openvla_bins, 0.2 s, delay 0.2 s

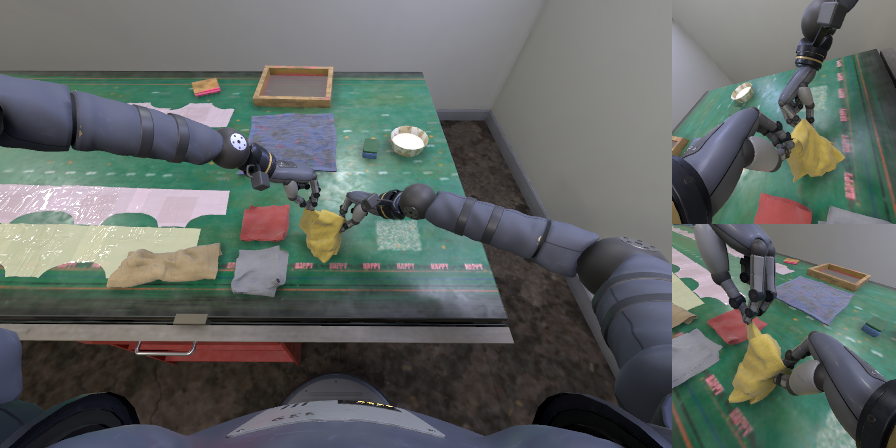R 17 1 709, -48 65 59, -41 -76 50, 0, tips 16 38 125, 26 50 126, 8 52 126, -10 43 56, -22 42 51. L -67 -44 654, 17 68 71, -86 46 -24, 0, tips 15 -47 121, 24 -52 124, 6 -50 124, -10 -43 56, -22 -42 51. Base. Head 0 55. Camera 1498, 0 -57 -82

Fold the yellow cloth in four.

131 124 124 130 134 133 0 128 128 128 128 128 128 128 128 128 128 128 128 128 128 128 128 127 128 123 121 109 0 128 128 128 128 128 128 128 128 128 128 128 128 128 128 128 128 128 128 128 128
